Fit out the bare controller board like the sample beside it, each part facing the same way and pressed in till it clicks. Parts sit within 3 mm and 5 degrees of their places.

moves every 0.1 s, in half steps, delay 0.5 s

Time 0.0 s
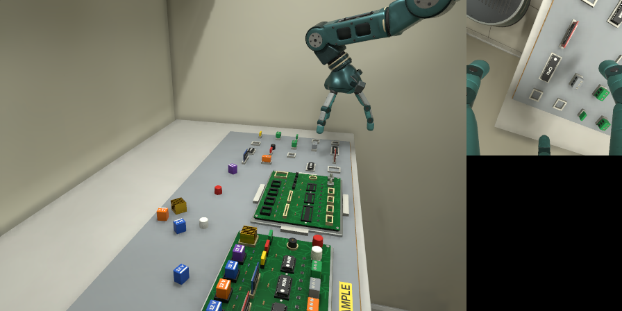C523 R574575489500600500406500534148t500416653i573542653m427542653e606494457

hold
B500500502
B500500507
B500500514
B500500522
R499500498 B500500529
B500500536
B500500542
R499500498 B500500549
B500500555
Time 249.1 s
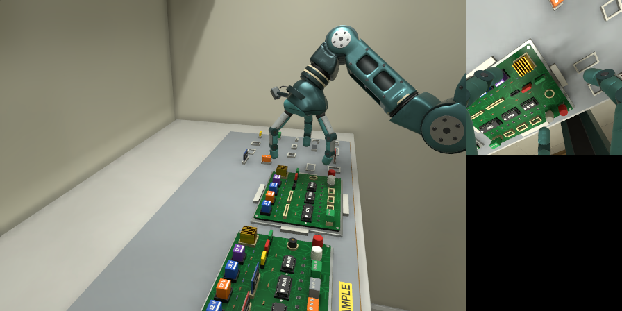C523 R538576442500600499598500518109t500435653i553531653m447531653e597548404

R484504568501508502500t500508500i490494500m510494500
R484504568503508501500t500510500i490494500m510494500
R486504566503508501500t500512500i489494500m511494500
R486504566500508500500t500512500i489494500m511494500
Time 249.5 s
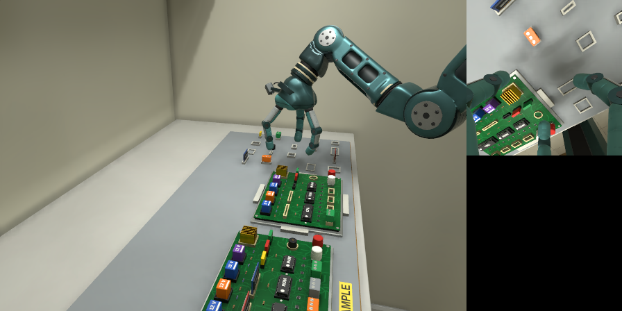C523 R535576456500600499599500513083t500445652i541523653m459524653e593543413

R484506568500508500500t500512500i489494500m511494500
R484506568501506502500t500512500i495497500m505497500
R484510563503506501500t500512500i495497500m505497500
R487510557503506501500t500512500
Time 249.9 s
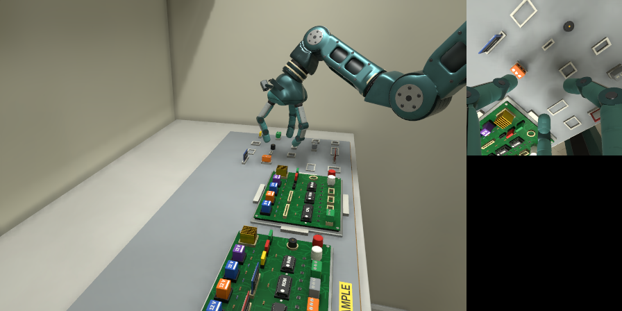C523 R532577470500600500600500507057t500456652i529517653m471517653e589537421

R491512543500506500500t500505498i491495496m509495496
R495512526t500501500i499499500m501499500
R497508511t500502499i497498499m503498499
R499504503503500501500t500511497i490494495m510494495
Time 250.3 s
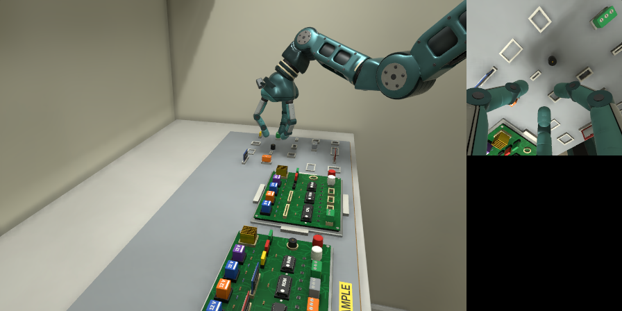C523 R529579483500600500600500502033t500471653i520512653m480512653e585529431

R500500500t500501501i502501501m498501501
Rt500501500i499499500m501499500
R500502500t500496502i508504503m492504503
R500516500
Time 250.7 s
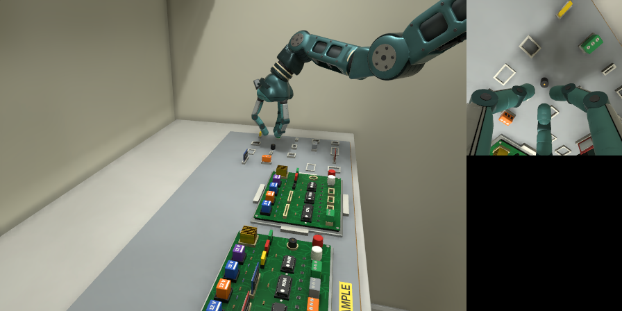C523 R528581490500600499600500499022t500477652i515509651m485509651e583523436

R500528500
R500536500i502501501m498501501
R500534500
R500528500
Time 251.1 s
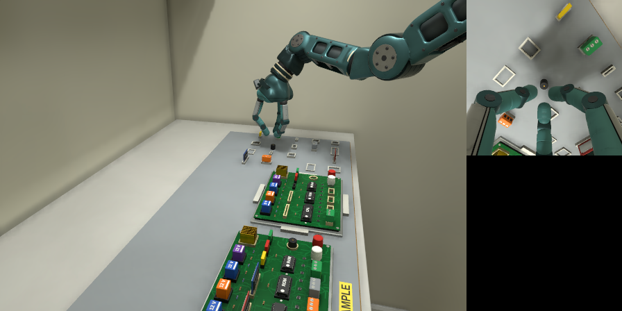C523 R528581490500600500600500499018t500481652i514508651m486508651e583523436

R500518500
hold
R500502500
hold
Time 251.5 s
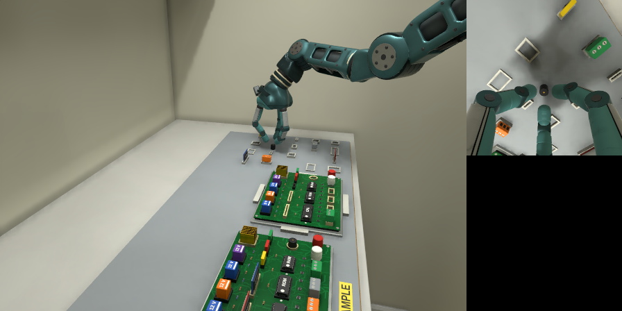C523 R528588490500600500600500499025t500480652i518510652m482510652e583522436

hold
Rt500505500i495497500m505497500
hold
Rt500505500i495497500m505497500
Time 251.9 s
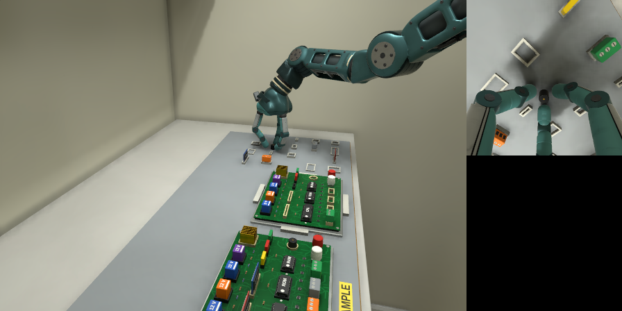C523 R528590490500600500600500499025t500480652i518510653m482510653e583522436

Rt500505500i495497500m505497500
Rt500505500i495497500m505497500
Rt500502500i495497499m505497499
Rt500503498i495497497m505497497
Rt500508496i489494493m511494493
Rt500513493i484491489m517490489
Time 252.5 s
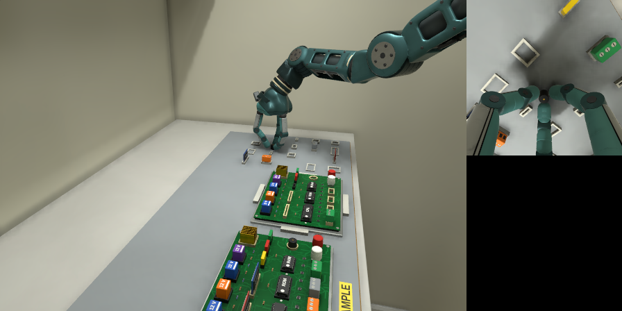C523 R528590490500600500600500499014t500485652i513508653m487508653e583522436

Ri484490489m517490489
hold
hold
R500482500
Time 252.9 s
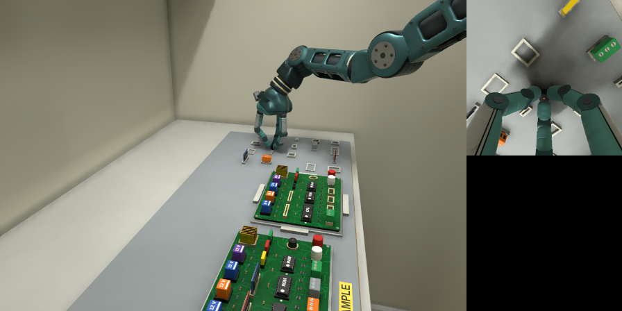C523 R528590490500600500600500499011t500486653i511507654m488507654e583522436

R501462497
R505446481500502500500
R514442457500506500500
R526452426500510500500
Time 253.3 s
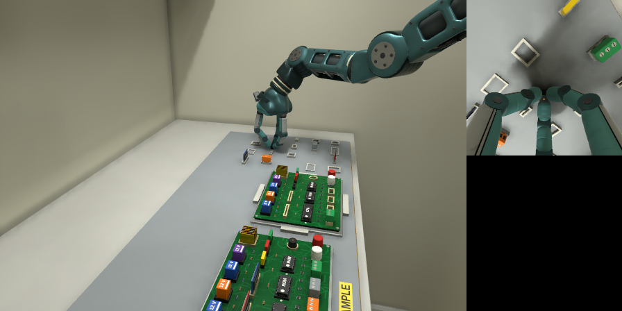C523 R528590490500600500600500499008t500487652i511506652m489506652e583522436

R533468403499512498500
R535484391499514498500
R537492390499514498500
R537498390497514499500
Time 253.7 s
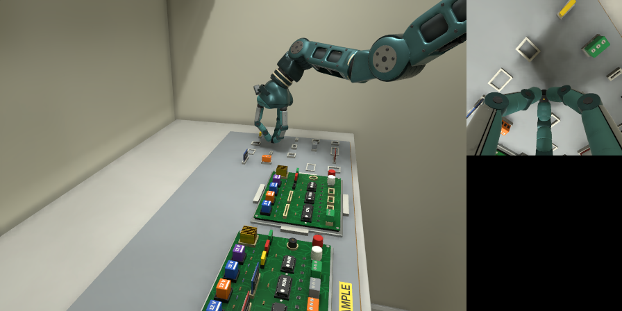C523 R528582488500600501600500499008t500487652i511506652m489506652e585528432

R538502391497514499500
R538506391499514498500
R537512394499514498500
R528526411499512498500
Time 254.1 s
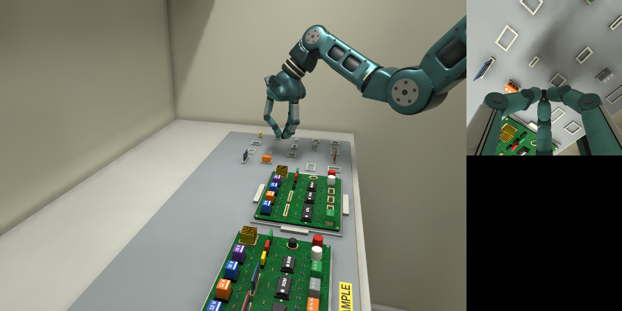C523 R535576469500600501599500490008t500487652i511506652m489506652e593542416

R521538434498510501500
R511542463
R504536488
R500522500499500498500
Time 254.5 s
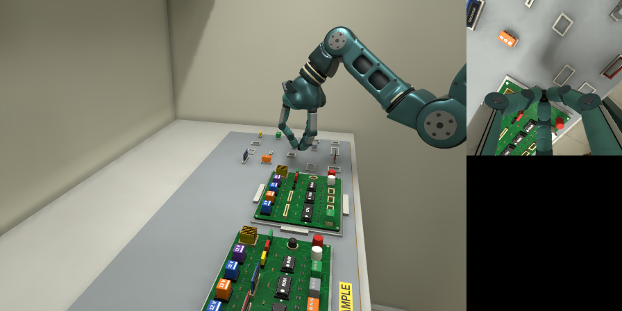C523 R542576446500600501598500480008t500487652i511506652m489506652e602551399

hold
hold
R500500500
hold
